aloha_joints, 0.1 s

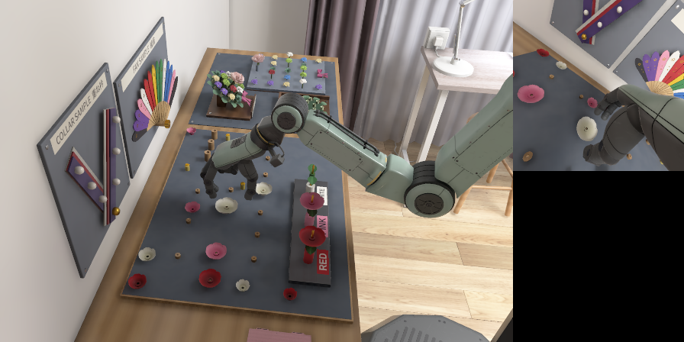R joints -13 17 100 5 -80 -8, 653 168 69, 0 0 -100, 93 36 1, 66, tips 19 13 149, 31 98 150, 8 98 150, -13 48 80. Torso joints 619. Base. Camera 205 868 809, 37 -68 -63, -86 -50 4
[-0.223, 0.295, 1.752, 0.090, -1.400, -0.131, 0.57, 0.019, 0.013, 0.149, 0.031, 0.098, 0.150, 0.008, 0.098, 0.150, -0.013, 0.048, 0.080, 0.619, 0.000, 0.000, 0.000]

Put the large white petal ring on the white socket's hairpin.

[-0.222, 0.294, 1.739, 0.093, -1.376, -0.127, 0.58, 0.019, 0.013, 0.149, 0.031, 0.098, 0.150, 0.008, 0.098, 0.150, -0.013, 0.048, 0.080, 0.619, 0.000, 0.000, 0.000]
